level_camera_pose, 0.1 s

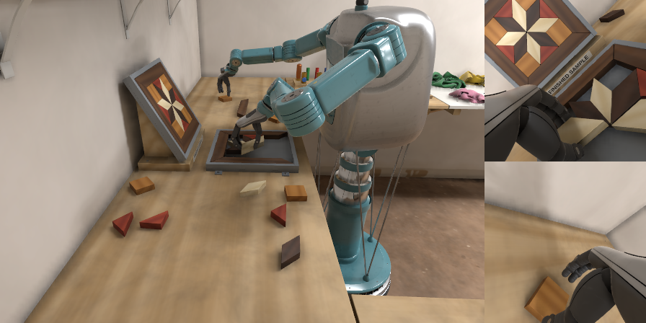R -100 474 1722, 1 100 0, -55 0 83, 68, tips 15 6 124, 21 88 125, 4 88 125. L 16 466 1007, 0 100 0, 100 0 -5, 36, tips 15 -20 124, 22 -70 125, 4 -71 125. Base. Camera 519, 0 47 88, 100 0 0
R475619680501600500445500583068t500500500i500500500m500500500 L504617502500600500600500495036t500500500i500500500m500500500 B500500500

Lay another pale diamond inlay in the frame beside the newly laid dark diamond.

L504617502500600501600500496021t501487497i500509498m500504498
